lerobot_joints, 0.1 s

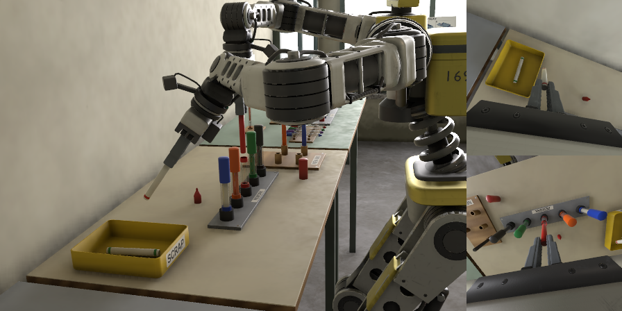R joints 103 13 -90 96 -77 91 -95, 390 14 221, 0 0 -100, 3 100 0, 12. L joints 86 67 -89 127 -127 74 72, 471 258 170, 60 4 -80, 10 -99 2, 12. Torso joints 381. Base. Camera 73 1201 464, 27 -92 -28, -96 -26 -5
{"right_j1.pos": 102.8, "right_j2.pos": 13.0, "right_j3.pos": -90.4, "right_j4.pos": 96.2, "right_j5.pos": -77.2, "right_j6.pos": 91.3, "right_j7.pos": -95.2, "right_grip.pos": 11, "left_j1.pos": 85.6, "left_j2.pos": 66.8, "left_j3.pos": -88.7, "left_j4.pos": 127.0, "left_j5.pos": -127.3, "left_j6.pos": 74.0, "left_j7.pos": 71.6, "left_grip.pos": 11, "t1.pos": 380.6, "forward.pos": 0.0, "left.pos": 0.0, "turn_left.pos": 0.0}

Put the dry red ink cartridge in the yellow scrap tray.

{"right_j1.pos": 101.4, "right_j2.pos": 13.3, "right_j3.pos": -91.4, "right_j4.pos": 97.2, "right_j5.pos": -78.8, "right_j6.pos": 89.8, "right_j7.pos": -94.7, "right_grip.pos": 0, "left_j1.pos": 79.8, "left_j2.pos": 75.8, "left_j3.pos": -90.1, "left_j4.pos": 125.0, "left_j5.pos": -138.5, "left_j6.pos": 60.3, "left_j7.pos": 68.1, "left_grip.pos": 0, "t1.pos": 380.7, "forward.pos": 0.0, "left.pos": 0.0, "turn_left.pos": 0.0}
